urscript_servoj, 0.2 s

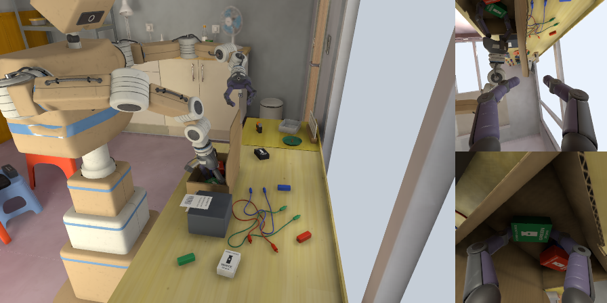R joints 100 -1 -127 72 -43 12 31, 483 -51 26, 16 18 -97, -75 66 0, 58, tips 0 -38 146, 0 37 146. L joints 96 37 -96 71 -27 43 -23, 554 107 276, 18 -90 -41, 98 15 9, 40, tips 0 29 146, 0 -28 146. Torso joints 480. Base. Camera 671 -916 633, -14 87 -48, 99 16 0
servoj([1.7366, -0.0244, -2.2226, 1.2511, -0.7509, 0.2016, 0.5402]) # right
rq_move(137) # right
set_thumb([0.000, -0.038, 0.146]) # right
set_index([0.000, 0.037, 0.146]) # right
servoj([1.6838, 0.6485, -1.6755, 1.2348, -0.4759, 0.7472, -0.3971]) # left
rq_move(175) # left
set_thumb([0.000, 0.029, 0.146]) # left
set_index([0.000, -0.028, 0.146]) # left
set_torso([0.480])
set_base([0.000, 0.000, 0.0000])

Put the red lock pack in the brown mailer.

servoj([1.7294, -0.0275, -2.2258, 1.2455, -0.7485, 0.2013, 0.5384]) # right
rq_move(132) # right
set_thumb([0.000, -0.040, 0.146]) # right
set_index([0.000, 0.039, 0.146]) # right
servoj([1.6847, 0.6487, -1.6752, 1.2355, -0.4764, 0.7471, -0.3966]) # left
rq_move(174) # left
set_thumb([0.000, 0.028, 0.146]) # left
